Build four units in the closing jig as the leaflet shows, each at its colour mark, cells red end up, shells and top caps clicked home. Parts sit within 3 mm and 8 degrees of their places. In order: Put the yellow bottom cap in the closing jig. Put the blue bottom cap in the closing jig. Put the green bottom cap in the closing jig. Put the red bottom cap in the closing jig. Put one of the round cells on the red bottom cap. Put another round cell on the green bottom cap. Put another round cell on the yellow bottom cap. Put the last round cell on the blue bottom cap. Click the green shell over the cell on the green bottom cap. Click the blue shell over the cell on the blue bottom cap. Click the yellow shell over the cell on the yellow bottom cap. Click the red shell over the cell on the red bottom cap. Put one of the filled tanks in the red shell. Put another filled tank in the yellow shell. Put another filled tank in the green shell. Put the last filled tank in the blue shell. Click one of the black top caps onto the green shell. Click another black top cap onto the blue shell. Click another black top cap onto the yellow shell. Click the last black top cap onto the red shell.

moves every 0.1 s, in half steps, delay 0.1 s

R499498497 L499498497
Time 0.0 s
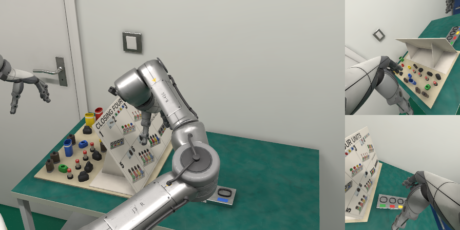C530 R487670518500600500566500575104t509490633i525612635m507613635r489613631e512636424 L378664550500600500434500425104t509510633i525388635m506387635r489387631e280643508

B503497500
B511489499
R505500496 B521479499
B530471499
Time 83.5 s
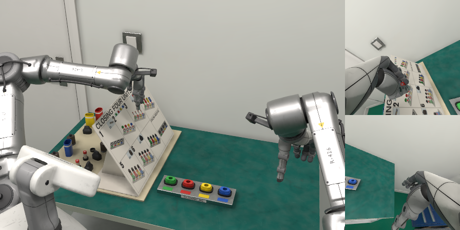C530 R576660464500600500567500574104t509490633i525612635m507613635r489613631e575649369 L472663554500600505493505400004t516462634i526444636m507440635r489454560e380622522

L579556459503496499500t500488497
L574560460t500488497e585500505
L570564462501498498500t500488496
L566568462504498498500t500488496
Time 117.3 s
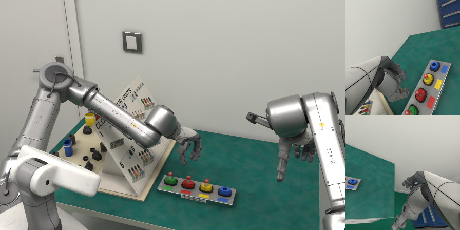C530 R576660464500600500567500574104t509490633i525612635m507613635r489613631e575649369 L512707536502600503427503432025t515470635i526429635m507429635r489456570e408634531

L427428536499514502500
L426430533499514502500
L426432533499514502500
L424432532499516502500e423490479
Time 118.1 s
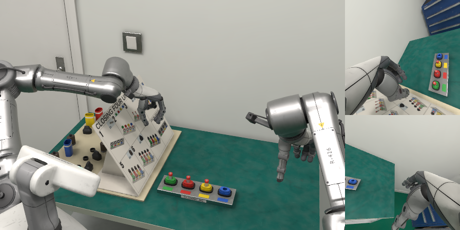C530 R576660464500600500567500574104t509490633i525612635m507613635r489613631e575649369 L479677551502600501413502451024t515470635i526430635m507429635r489456571e369630524

L414436525501516503500
L414442523499516502500
L412446522499516502500
L409452519498518503500
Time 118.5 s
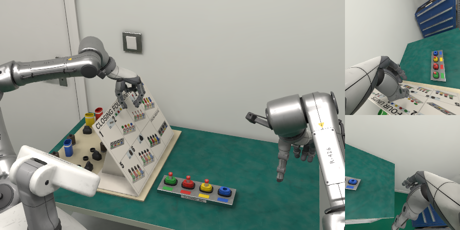C530 R576660464500600500567500574104t509490633i525612635m507613635r489613631e575649369 L460664557502600501408502462024t515470635i526430635m507429635r489456571e355633519

L402464515498518503500
L397478512501516503500
L398500503501516503500
L402528493498516503500
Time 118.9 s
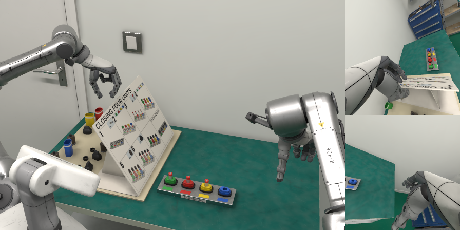C530 R576660464500600500567500574104t509490633i525612635m507613635r489613631e575649369 L439658560502600502403502474024t515470635i526430635m507429635r489456571e344639515

L413552487498516503500
L428570482498514503500
L441580476499514502500
L449586472499514502500
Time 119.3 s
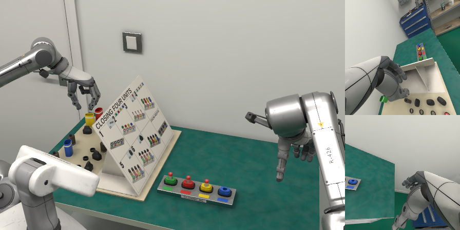C530 R576660464500600500567500574104t509490633i525612635m507613635r489613631e575649369 L421671557501600501401501486024t515470635i526430635m507429635r489456571e331648508

L455590471499514502500e461540468
L460592469499512502500e466542471
L465594470499512502500
L467596469499510502500
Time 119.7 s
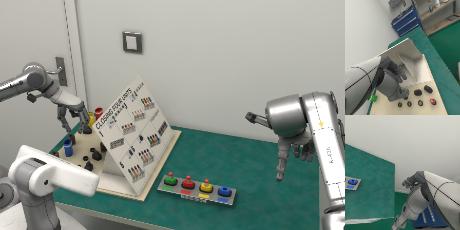C530 R576660464500600500567500574104t509490633i525612635m507613635r489613631e575649369 L411691551500600500400500496024t515470635i526430635m507429635r489456571e321658500

L470592469500508500500
L474584471e479524470
L478570479500502500500e485520479
L485554486
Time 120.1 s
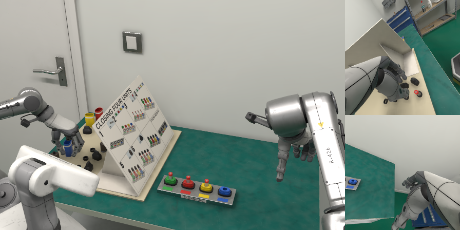C530 R576660464500600500567500574104t509490633i525612635m507613635r489613631e575649369 L405711545500600500400500501024t515470635i526430635m507429635r489456571e315664492

L494534491
L498516496
L498504496
hold
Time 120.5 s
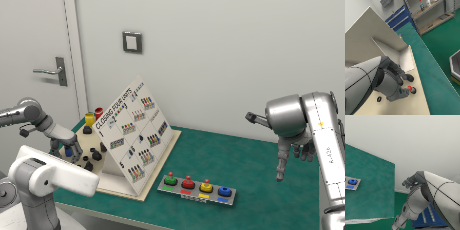C530 R576660464500600500567500574104t509490633i525612635m507613635r489613631e575649369 L404718544500600500400500501024t515470635i526430635m507429635r489456571e313665489

hold
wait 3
L504496498
L505496496
hold
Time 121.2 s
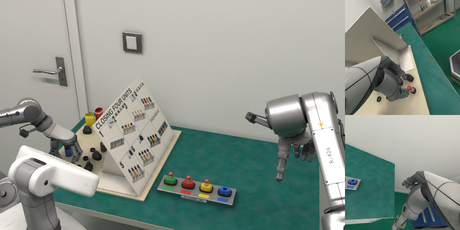C530 R576660464500600500567500574104t509490633i525612635m507613635r489613631e575649369 L404718544500600500400500501024t515470635i526430635m507429635r489456571e313665489

hold
hold
L498516499
L498532499
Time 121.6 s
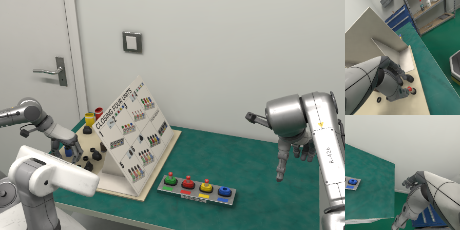C530 R576660464500600500567500574104t509490633i525612635m507613635r489613631e575649369 L404718544500600500400500501024t515470635i526430635m507429635r489456571e313665490

L500536500
L500532500
L500524500
L498516499
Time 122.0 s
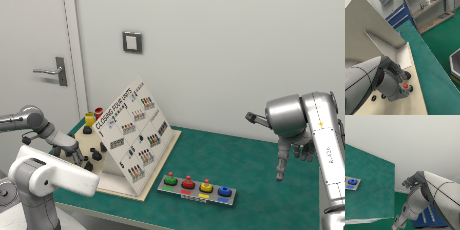C530 R576660464500600500567500574104t509490633i525612635m507613635r489613631e575649369 L404726544500600500400500501024t515470635i526430635m507429635r489456571e314664490

L498508499
L499502497
hold
hold
L501498498500502500500t501497500i500501500m500502500
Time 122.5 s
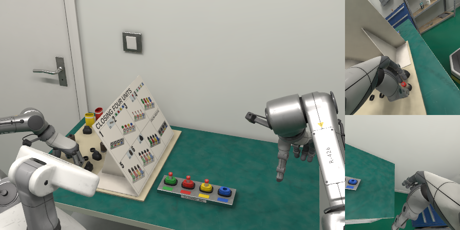C530 R576660464500600500567500574104t509490633i525612635m507613635r489613631e575649369 L404728544500600500400500501024t515470635i526430635m507429635r489456571e314664491

L503500499t501494500i500504500m500505500
Lt501494500
Lt501494500i500504500m500505500
Lt501495500i500504500m500505500
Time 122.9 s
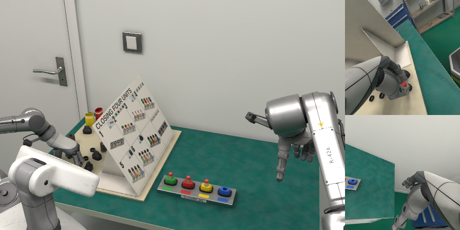C530 R576660464500600500567500574104t509490633i525612635m507613635r489613631e575649369 L404729545500600500400500502016t516465635i526433635m507433635r489456571e315663491

Lt501495500i500504500m500505500
Lt501495500i500504500m500505500
Lt500500499i499500500m500503500
L499496497t501494498i499502500m500502499
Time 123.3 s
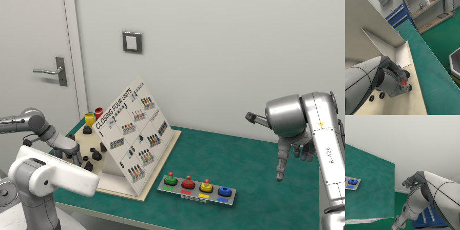C530 R576660464500600500567500574104t509490633i525612635m507613635r489613631e575649369 L404729545500600500400500502007t517461635i526436636m507438636r489456571e315663491

L499486497t501489496i499504498m499503497r500500497e501508503
L499474497t501487496i499505498m499504497
L501458498t501488497i499505498r500500497
L504442498t501490497i499507498r500500497
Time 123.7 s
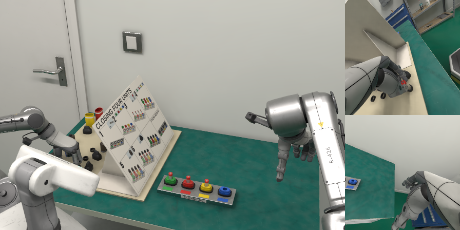C530 R576660464500600500567500574104t509490633i525612635m507613635r489613631e575649369 L404726545500600500400500502005t517459634i526436635m506440634r489456569e314665491

L508422498t500491497r500500497
L516406498500502500500t500490496i498508497r500500497
L523396498t500489496i498508497m500503499r500499497e519488529
L528394497499504502500t500489496r500499497
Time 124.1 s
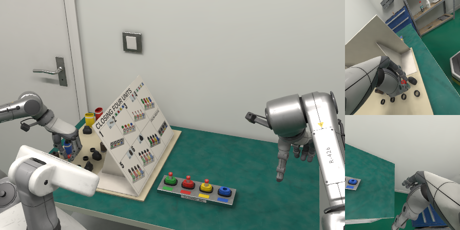C530 R576660464500600500567500574104t509490633i525612635m507613635r489613631e575649369 L406710545500600500400500503004t517458634i526436635m506440634r489456565e315664492

L530394498500500500500t500489496r500499497
L533396497498496499500t500489496
L537396495498494499500t500489496r500499498
L541396496500494500500t500489496i498508497
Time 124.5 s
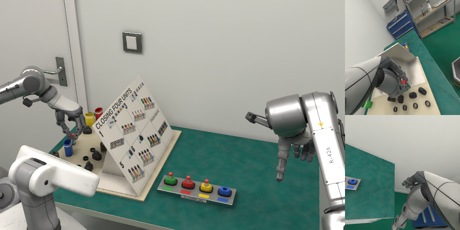C530 R576660464500600500567500574104t509490633i525612635m507613635r489613631e575649369 L412687545500600500400500502004t517458634i526436635m506441634r489455561e320659498

L544400495501492498500t500489496r500499499
L550406492499492497500t500489496
L559412490499492497500t499489496
L568424487501490498500t499490497i498508498m500502500
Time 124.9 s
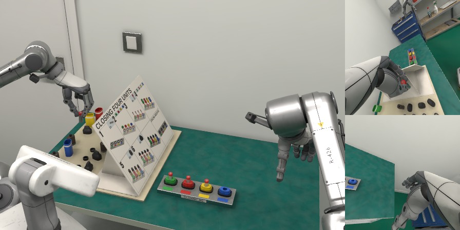C530 R576660464500600500567500574104t509490633i525612635m507613635r489613631e575649369 L422665544501600500400501497004t517458634i526436635m506441634r489454560e328650505

L584450481501488498500t499489496
L598480478501486498500t499489496i498509497e555452526
L599510476501486498500t499489496m500502499
L595530476502486497500t499489497
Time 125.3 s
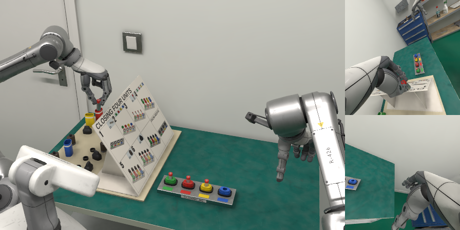C530 R576660464500600500567500574104t509490633i525612635m507613635r489613631e575649369 L441654541502600500401502488004t517458634i526436636m506441635r489454560e340640512

L591546478501484496500t499488496
L588554478501482496500t499488496
L588558478502480497500t499488496
L589560477502480497500t498488496
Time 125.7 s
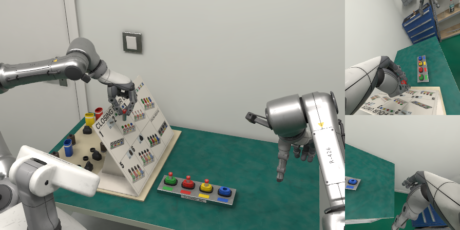C530 R576660464500600500567500574104t509490633i525612635m507613635r489613631e575649369 L461663536502600501403503476004t517459634i526436635m506441635r489454560e350634517

L588560478501480496500t498488496e570478524
L587560480501480496500t498488496
L587560480503480495500t498489496
L589562481503478495500t498489496
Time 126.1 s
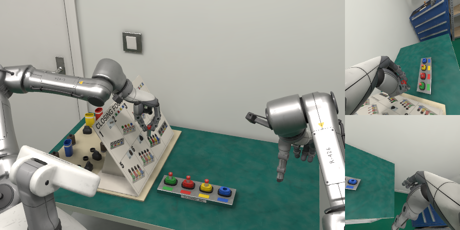C530 R576660464500600500567500574104t509490633i525612635m507613635r489613631e575649369 L481675532503600501408504461004t517458634i526436635m506441635r489454560e366629522

L586562482502478497500t498489496
L585560483502480497500t498489496e608500520
L585558483502480497500t497489496
L586558482502480497500t497489496
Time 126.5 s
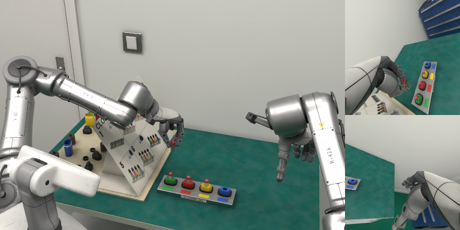C530 R576660464500600500567500574104t509490633i525612635m507613635r489613631e575649369 L501689528504600503416506447004t517459634i526436635m506441635r489454560e388627527

L586562482502480497500t497489496
L587562483502482497500t497488496
L586560485502484497500t497488496e616530494
L585558486502484497500t497489496e611532486
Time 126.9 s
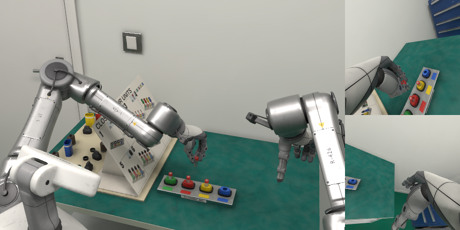C530 R577661464500600500567500574104t509490633i525612635m507613635r489613631e575649369 L521702524505600505424507435004t517459634i526436635m506441635r489454560e414632529

L581556486501486498500t497489496
L574552486501488498500t497489496
L553540492502492497500t496489496m501501500
L534528496502496497500t496489496
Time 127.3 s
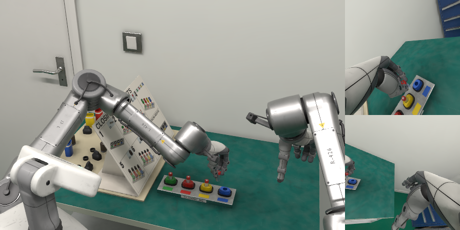C530 R577661464500600500567500574104t509490633i525612635m507613635r489613631e575649369 L539714521505600506432507427004t517459634i526436635m506441635r489454560e436638525

L516516498t496489496
L506508499501498498500t496489496
Lt496489496
Lt496489496
